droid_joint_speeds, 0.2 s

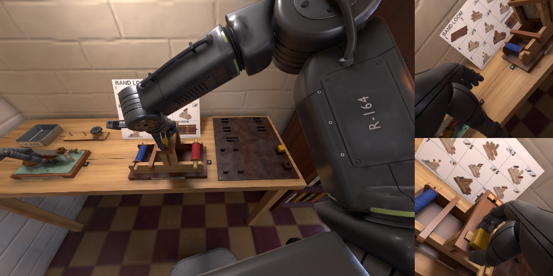R joints 130 4 -120 105 93 -66 111, 467 47 201, -8 4 -100, 96 -25 -9, 37, tips 11 15 105, 19 64 105, 3 65 104, -8 34 55, -18 33 50. L joints 132 99 -110 122 96 -74 0, 402 381 237, 0 0 -100, -91 42 0, 81, tips 13 10 103, 18 -89 104, 3 -90 105, -11 -90 102, -24 -88 86. Torso joints 698. Base. Head -14 46. Camera 131 -17 541, 67 -17 -72, -25 -97 0

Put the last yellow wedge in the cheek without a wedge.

[0.00, 0.00, 0.00, 0.00, 0.00, 0.00, 0.00, 0.51, 0.000, 0.005, 0.000, 0.000, -0.006, 0.000, 0.007, -0.009, 0.003, 0.000, 0.000, 0.000, 0.000, 0.000, 0.000, 0.00, 0.00, 0.00, 0.00, 0.00, 0.00, 0.00, 0.00, 0.000, 0.000, 0.000, 0.000, 0.000, 0.000, 0.000, 0.000, 0.000, 0.000, 0.000, 0.000, 0.000, 0.000, 0.000, 0.000, 0.000, 0.000, 0.00, 0.00, 0.00]
